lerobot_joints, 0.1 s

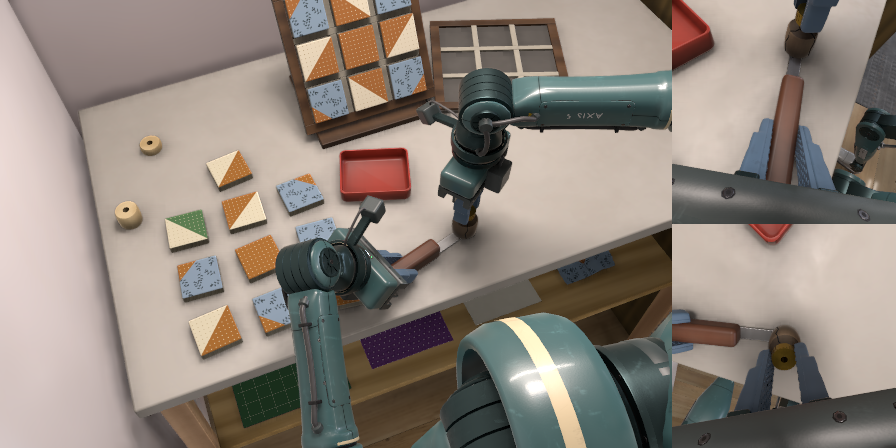R joints 81 -7 -91 65 -98 86 -153, 458 111 62, 0 0 -100, 71 -70 0, 23. L joints -2 24 9 116 64 -90 127, 405 220 20, 31 -63 -71, -90 -43 -1, 23. Torso joints 384. Base. Camera -79 356 837, 58 -6 -81, -18 -98 -6
{"right_j1.pos": 81.2, "right_j2.pos": -7.3, "right_j3.pos": -91.3, "right_j4.pos": 65.2, "right_j5.pos": -97.8, "right_j6.pos": 86.1, "right_j7.pos": -152.5, "right_grip.pos": 21, "left_j1.pos": -1.6, "left_j2.pos": 24.2, "left_j3.pos": 8.6, "left_j4.pos": 115.6, "left_j5.pos": 64.5, "left_j6.pos": -89.5, "left_j7.pos": 127.3, "left_grip.pos": 21, "t1.pos": 384.4, "forward.pos": 0.0, "left.pos": 0.0, "turn_left.pos": 0.0}

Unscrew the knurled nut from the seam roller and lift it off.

{"right_j1.pos": 81.4, "right_j2.pos": -7.2, "right_j3.pos": -91.4, "right_j4.pos": 65.5, "right_j5.pos": -97.5, "right_j6.pos": 86.0, "right_j7.pos": -157.3, "right_grip.pos": 0, "left_j1.pos": -1.6, "left_j2.pos": 24.2, "left_j3.pos": 8.5, "left_j4.pos": 115.6, "left_j5.pos": 64.4, "left_j6.pos": -89.5, "left_j7.pos": 127.4, "left_grip.pos": 0, "t1.pos": 384.5, "forward.pos": -0.1, "left.pos": 0.1, "turn_left.pos": 0.0}
